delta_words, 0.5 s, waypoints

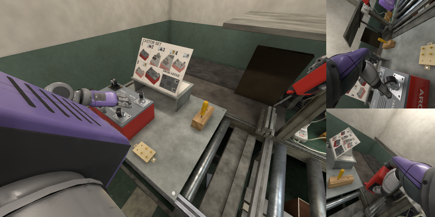R 458 182 320, -2 94 35, -4 -35 94, 35, tips 19 20 125, 24 71 125, 6 69 126, -10 44 56. L -214 393 414, 6 87 49, -97 16 -18, 96, tips 15 12 123, 21 -105 124, 4 -106 125, -12 -107 122. Base. Head 37 44. Camera 649, 0 69 73, 100 0 0

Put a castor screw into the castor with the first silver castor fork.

R up 1 close 15t501540485i497479493m499482493r500500500 L right 24 near 16 tipnear 3 ccw 4 tipright 1 close 21t500484502i500516502m500511500r500512500 B500500500
